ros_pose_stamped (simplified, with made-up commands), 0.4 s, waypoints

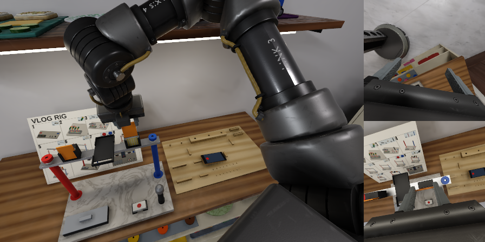R 542 -170 350, 43 -17 -89, -37 -93 0, 43. L 355 411 295, 0 0 -100, 89 46 0, 110. Base. Head -38 38. Camera 118 -53 679, 61 -49 -62, -62 -78 0
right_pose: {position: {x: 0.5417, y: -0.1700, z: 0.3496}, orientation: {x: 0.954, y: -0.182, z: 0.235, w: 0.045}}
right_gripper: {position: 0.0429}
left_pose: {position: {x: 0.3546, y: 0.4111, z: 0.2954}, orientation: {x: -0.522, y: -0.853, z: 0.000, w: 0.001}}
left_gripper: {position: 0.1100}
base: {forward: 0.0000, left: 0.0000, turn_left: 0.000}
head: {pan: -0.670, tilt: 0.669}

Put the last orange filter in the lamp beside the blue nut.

right_pose: {position: {x: 0.5412, y: -0.1690, z: 0.3437}, orientation: {x: 0.955, y: -0.181, z: 0.229, w: 0.048}}
right_gripper: {position: 0.0369}
left_pose: {position: {x: 0.3546, y: 0.4109, z: 0.2956}, orientation: {x: -0.522, y: -0.853, z: 0.000, w: 0.001}}
base: {forward: 0.0000, left: 0.0000, turn_left: -0.001}
